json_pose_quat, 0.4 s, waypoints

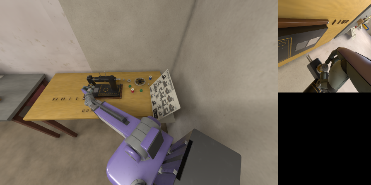R 742 -148 954, 47 -88 5, 84 43 -34, 11, tips 17 27 104, 17 70 106, 6 36 85, -9 31 78, -18 32 70. Base. Head -55 52. Camera -1 109 1669, 35 -50 -79, -82 -58 0
{"arm": {"position": [0.742, -0.148, 0.954], "rotation": [0.549, 0.248, 0.643, -0.472], "gripper": 0.011, "thumb": [0.017, 0.027, 0.104], "index": [0.017, 0.070, 0.106], "middle": [0.006, 0.036, 0.085], "ring": [-0.009, 0.031, 0.078], "little": [-0.018, 0.032, 0.070]}, "base": [0.000, 0.000, 0.000], "head": [-0.958, 0.908]}

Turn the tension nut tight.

{"arm": {"position": [0.744, -0.145, 0.953], "rotation": [0.381, -0.021, 0.663, -0.643], "thumb": [0.017, 0.026, 0.104], "index": [0.017, 0.069, 0.106], "middle": [0.006, 0.036, 0.086], "ring": [-0.009, 0.031, 0.077], "little": [-0.018, 0.032, 0.071]}}
